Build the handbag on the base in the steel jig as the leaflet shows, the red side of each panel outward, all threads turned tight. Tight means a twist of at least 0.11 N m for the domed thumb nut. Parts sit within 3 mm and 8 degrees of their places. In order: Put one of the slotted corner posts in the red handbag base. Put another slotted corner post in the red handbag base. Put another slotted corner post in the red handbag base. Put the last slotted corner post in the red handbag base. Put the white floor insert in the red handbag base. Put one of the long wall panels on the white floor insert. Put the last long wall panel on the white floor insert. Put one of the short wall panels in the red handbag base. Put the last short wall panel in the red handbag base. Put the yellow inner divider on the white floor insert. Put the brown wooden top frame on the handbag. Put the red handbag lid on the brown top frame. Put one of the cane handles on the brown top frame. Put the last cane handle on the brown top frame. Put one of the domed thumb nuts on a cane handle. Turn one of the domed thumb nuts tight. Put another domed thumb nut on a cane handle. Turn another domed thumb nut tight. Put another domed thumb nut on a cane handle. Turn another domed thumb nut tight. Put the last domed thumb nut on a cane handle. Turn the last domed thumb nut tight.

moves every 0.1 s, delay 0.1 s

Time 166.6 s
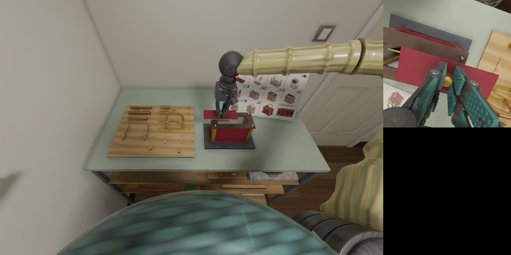C551 R538631378498600501400498499013e646549335 E490551

R533505504
R523513503
R513515502
R505513501500499500500
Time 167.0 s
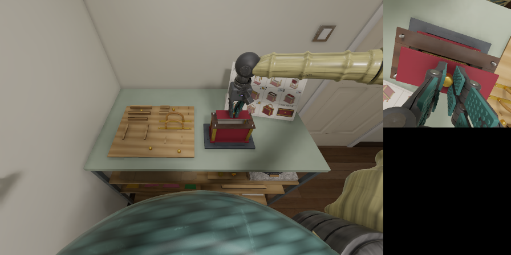C551 R551634380499600501400499499013e656553325 E490551

R501510499
R500507499
R500505500
R500503500
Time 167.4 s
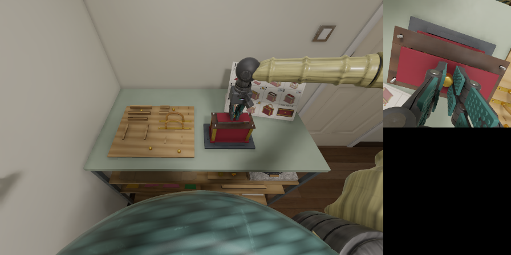C551 R552638380499600500400499498013e656554325 E490551

R499501500
hold
hold
hold
R500501499
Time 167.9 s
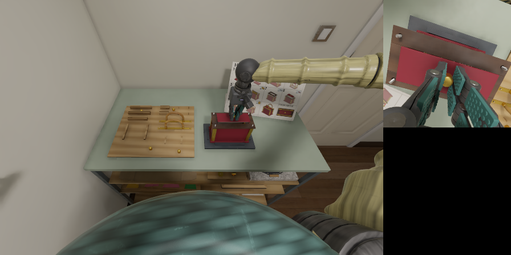C551 R552639380499600501400499498013e656555325 E490551

R500502499
R500503500500501500500
R500503500
R499504499
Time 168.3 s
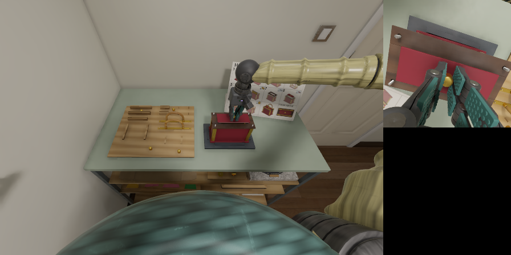C551 R553640380499600500400499499013e656555325 E490551

R499504499
R500503500
R500503500
hold
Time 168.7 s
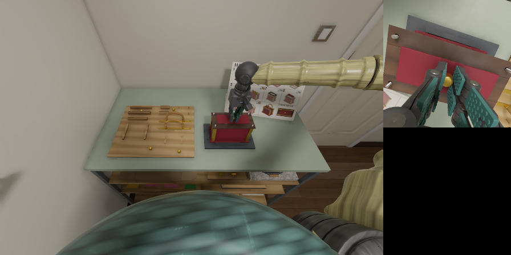C551 R553642380499600500400499499013e656556326 E490551

R499501499
hold
hold
hold
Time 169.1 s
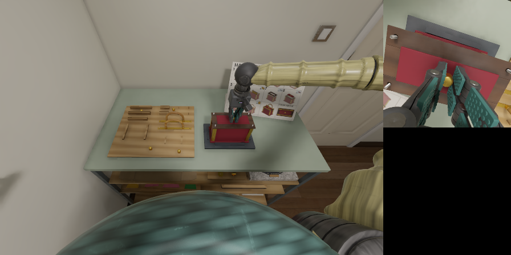C551 R552642380499600501400499499013e656556326 E490551

R500500500500500500522
hold
hold
hold
hold
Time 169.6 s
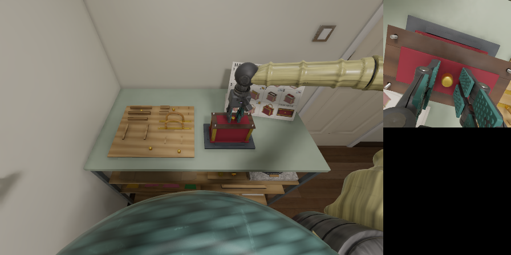C551 R553642380499600501400499499035e656556326 E490551

hold
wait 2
R499489500
R496478500500498500500
R482472502500491500500e490490509
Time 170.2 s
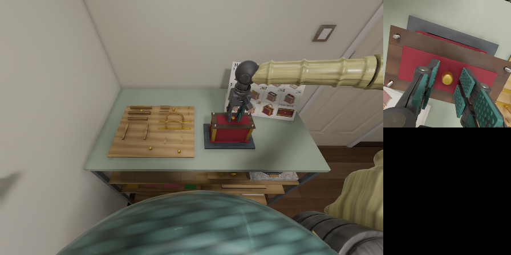C551 R552639380499600501400499498036e656555325 E490551

R465473505500484500496e478486522
R451486508500477499500e466484534
R443500509500472499500e457488541
R441506508500471500500e452492541
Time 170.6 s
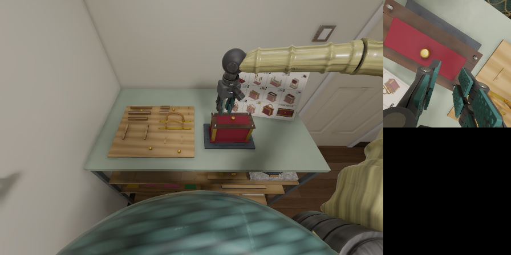C551 R536631383500600501404500470032e647549334 E490551

R441506508500471501500e451494538
R441505508500471501500e449498536
R440505508500470500500e448501534
R440506508500470501500e449503530
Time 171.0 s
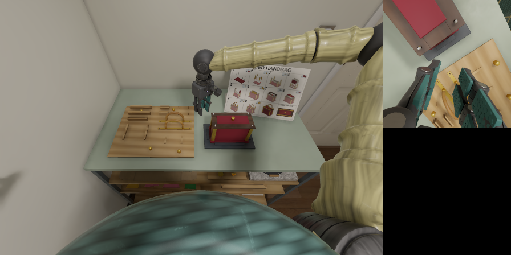C551 R510634386500600500427500432032e625547352 E490551

R441506508500471501500e448504527
R442506508501471501500e448505524
R442506508501471501500e447508522
R445506508501473501500e450509518
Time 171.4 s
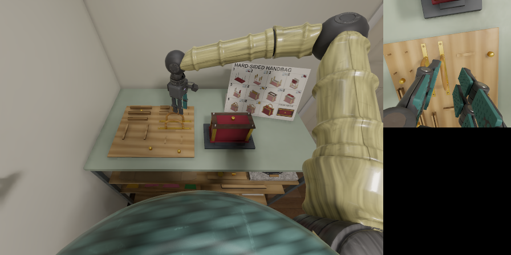C551 R484636389500600500464500407032e601548364 E490551

R451508508501476501500e454511515
R463515506500481501500
R475521504500487501500
R486522502501493501500
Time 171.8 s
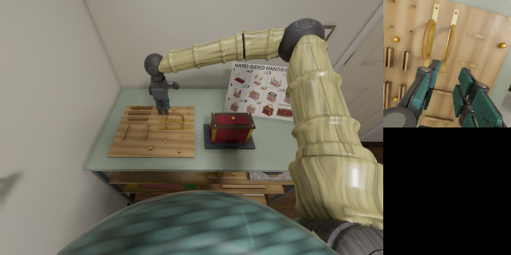C551 R465641392500600499496499400032e581553371 E490551

R495518501501497500500
R499513500
R501509500
R501506500
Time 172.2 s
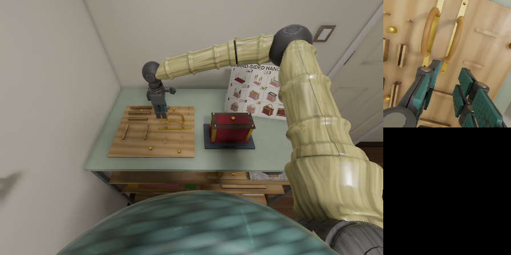C551 R463649393500600500501500400032e576557373 E490551

R500504500
hold
hold
hold
hold
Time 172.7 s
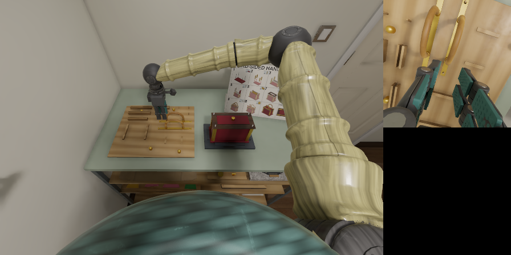C551 R463650393500600500501500400032e576558373 E490551

hold
R509503500
R518506500
R527508500500500501500
R531510500
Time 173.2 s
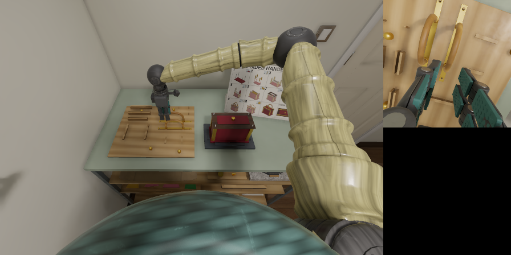C551 R468652393500600500501500400032e579558372 E490551

R524515499
R512519499
R504520500
R501517500
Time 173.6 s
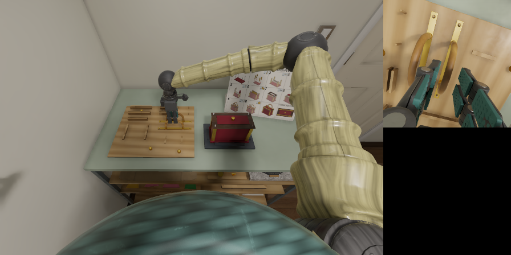C551 R477659393499600500501500400032e588561371 E490551

R500510499
Re502505500
hold
R500500500501500500468
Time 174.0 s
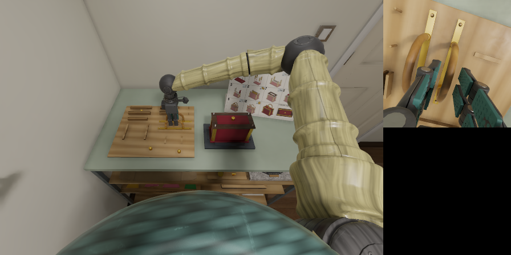C551 R477662393499600500501500400032e588564371 E490551

hold
hold
hold
hold
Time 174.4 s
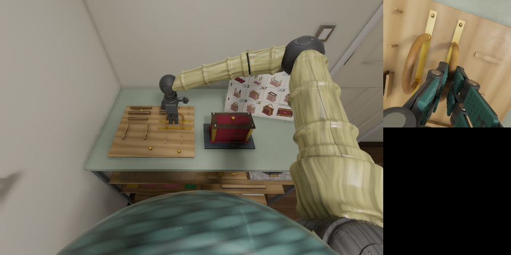C551 R477662393499600501501501400011e588564371 E490551

hold
R499489500
R500476500
R501460500
R505449499
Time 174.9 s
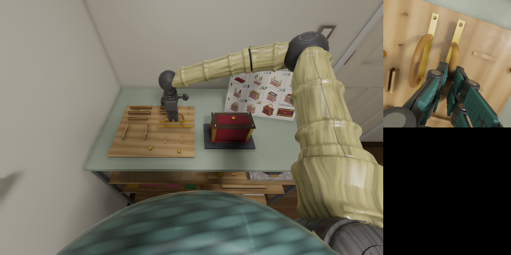C551 R477656393499600501501501400011e589561370 E490551

R513442500
R525441499e529474485
R538447499499500500500
R549457498
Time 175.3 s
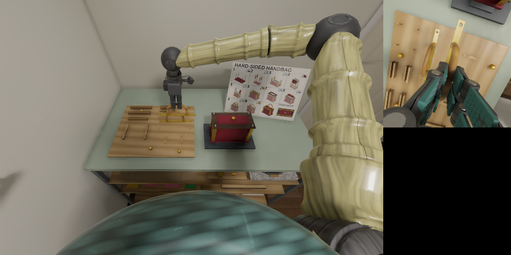C551 R485631392499600501501501400011e598549366 E490551

R557469498
R562479498499500499500
R565487498e555505468
R566491497e554509466
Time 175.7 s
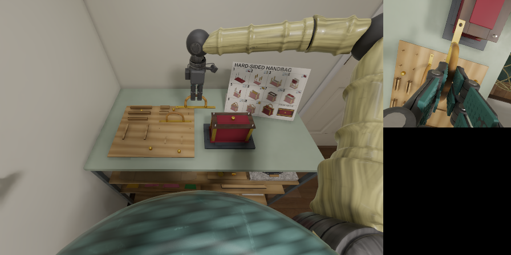C551 R510619392498600501501501400011e620544354 E490551

R564493497e549509465
R560494497499499499500e544509465
R554495497e538510467
R547498498
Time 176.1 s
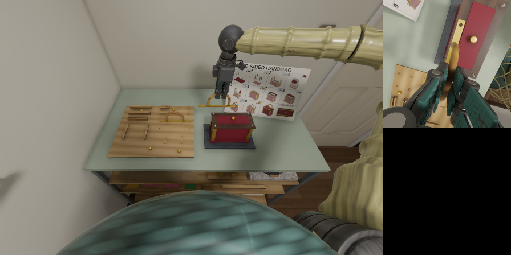C551 R537616391498600500502500400011e642548338 E490551

R536506498
R525513499
R513515500
R505514499
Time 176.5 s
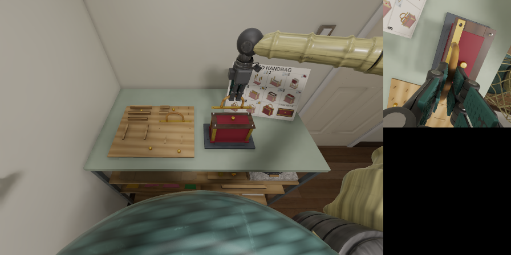C551 R551619390499600500502500400011e653552328 E490551

R501511499
R500508499
R500505499
R499503500
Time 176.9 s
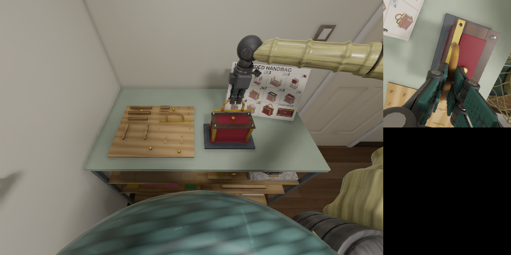C551 R552624390499600500502500400011e654554328 E490551

hold
hold
hold
R500499499
R500501499
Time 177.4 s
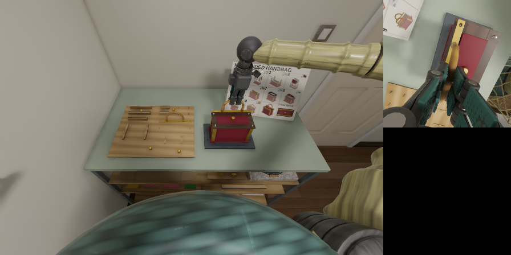C551 R552625390499600500502500400011e654554328 E490551

R500503499
R499504500
R499504500
R500503500
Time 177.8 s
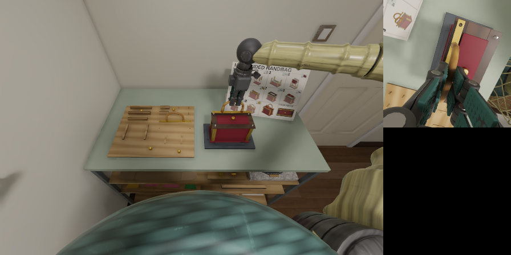C551 R552626390499600500502500400011e654555328 E490551

R500503499
R499503499
R499504499
R499504500
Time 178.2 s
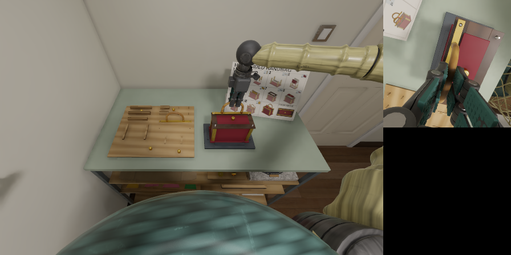C551 R552628390499600500502500400011e654555328 E490551

R499503500
hold
R500500499
hold
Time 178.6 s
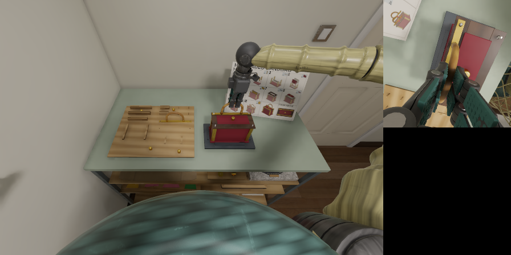C551 R552629390499600500502500400011e654556328 E490551

hold
R499500500500500500521
hold
hold
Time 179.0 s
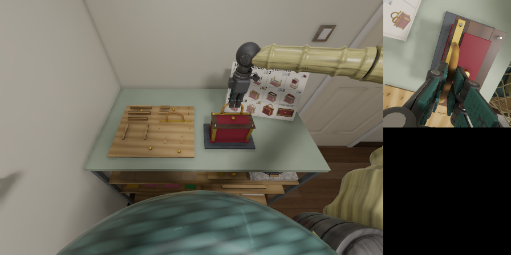C551 R552629390499600500502500400017e654556328 E490551

hold
hold
hold
R499489499
R497477500
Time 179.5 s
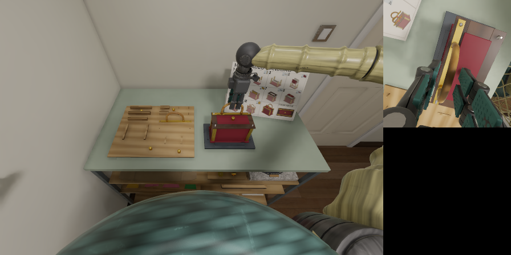C551 R552629390499600500502500400032e654556328 E490551

R486468502e493490506
R473467505
R456485509
R443506511
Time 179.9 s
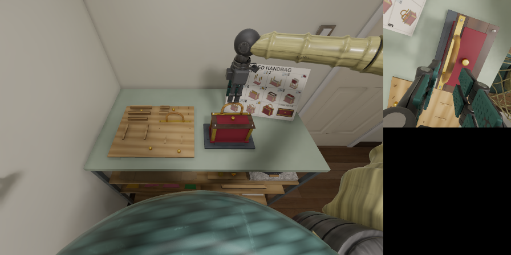C551 R547617391499600500502500400032e650551331 E490551

R438517511500501500500
R439517511e451498539
R439516510e449502537
R439517510e448503534
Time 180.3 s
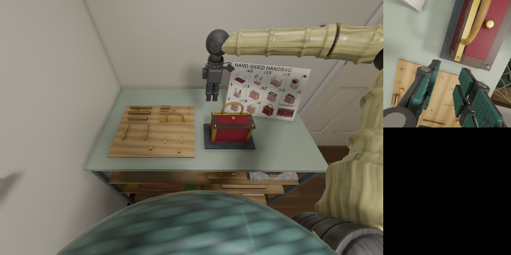C551 R522622396499600499501499400032e630547348 E490551

R439518511e446504531
R439518511e443505529
R439518511e443507526
R440517511e445507522
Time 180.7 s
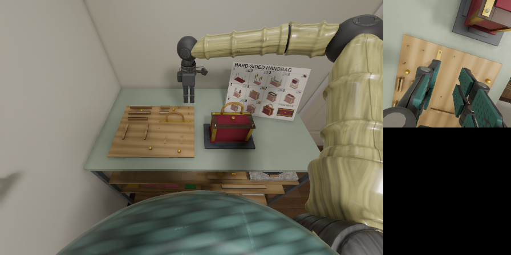C551 R495629400500600499501499400032e606549362 E490551

R444517510501500500500e446511519
R449517509
R460522506
R474525504
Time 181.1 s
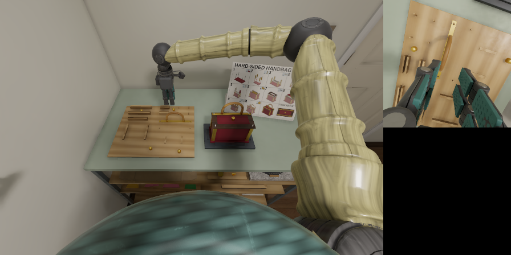C551 R471636405500600499501499400032e582553371 E490551

R487524503
R495520502
R499515500
R500510499
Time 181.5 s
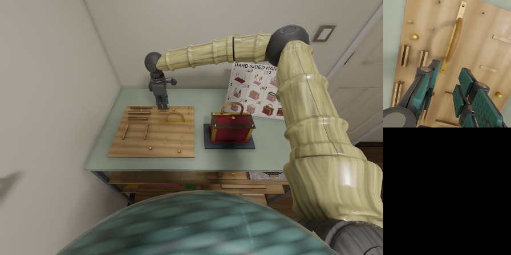C551 R463646406500600499501499400032e574558373 E490551

R500506499
R500504500
hold
hold
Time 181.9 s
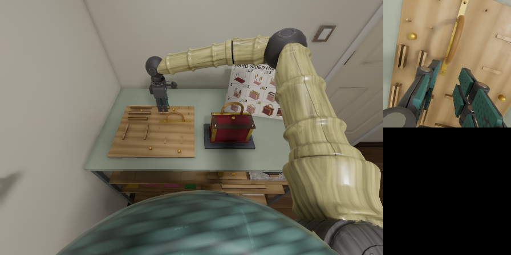C551 R463650406499600500501500400032e574560373 E490551

hold
R508503499
R518506500
R528508500
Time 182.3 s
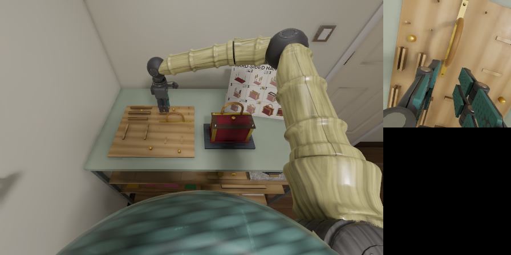C551 R466651406500600500501500400032e575560373 E490551

R531510500
R523515500
R512520500
R504520500500500500500
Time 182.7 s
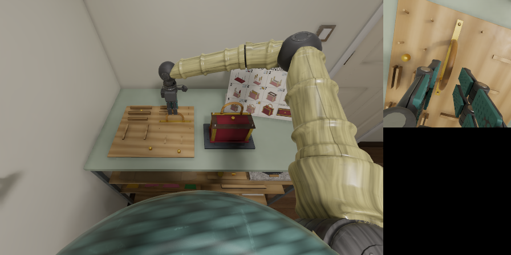C551 R476656407499600500501500400032e584561372 E490551

R500516500
R500509499
R500503499
hold
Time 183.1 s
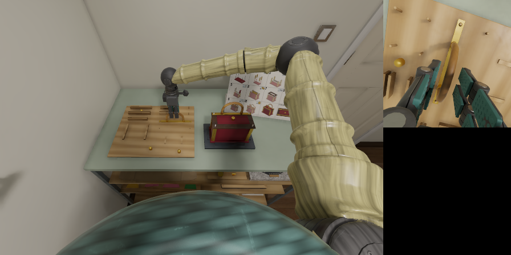C551 R477662406499600500501500400032e585565372 E490551

R500500500500500500468
hold
hold
hold
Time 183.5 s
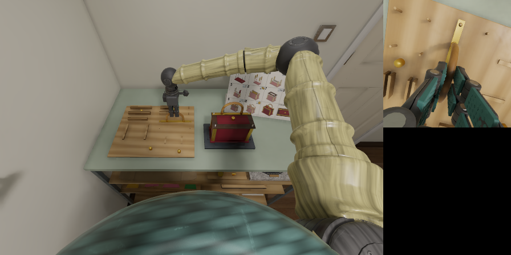C551 R477662406499600500501500400011e585565372 E490551

hold
hold
R499489500
R499477500e504491498
R500462499e508483496
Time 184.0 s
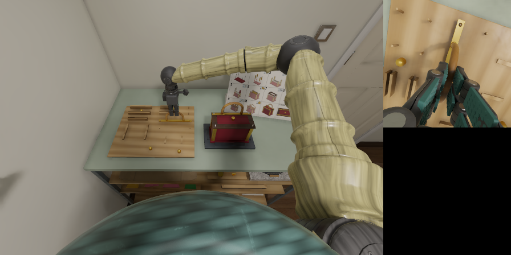C551 R477659406499600500501500400011e585564371 E490551

R502450498e508477495
R506441497
R512439495
R520439491
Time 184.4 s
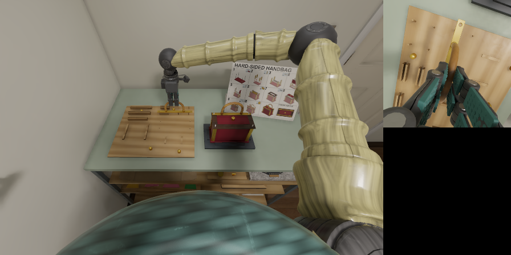C551 R479637405499600501501501400011e589555369 E490551

R528443487
R537451482
R545459478e546485476
R551469476
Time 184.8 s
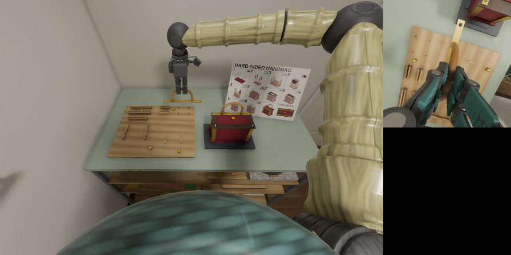C551 R493615399499600501501501400011e603542362 E490551

R555477474
R557485472
R558490471
R558493472e554511461
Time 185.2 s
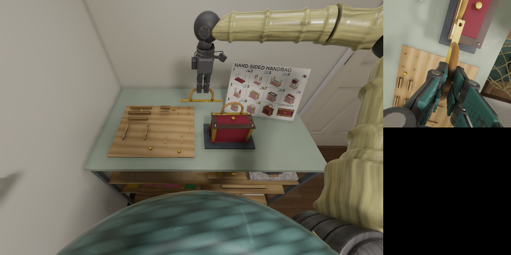C551 R517606387499600501501501400011e627539348 E490551

R558495473e550515460
R555501474498500499500e546517460
R550509475
R539521480
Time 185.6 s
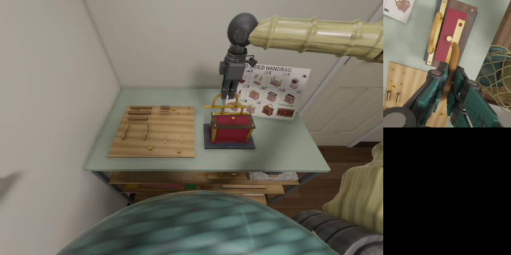C551 R541605376499600500501500400011e649545330 E490551

R528529486
R516530492
R508526495
R503519498
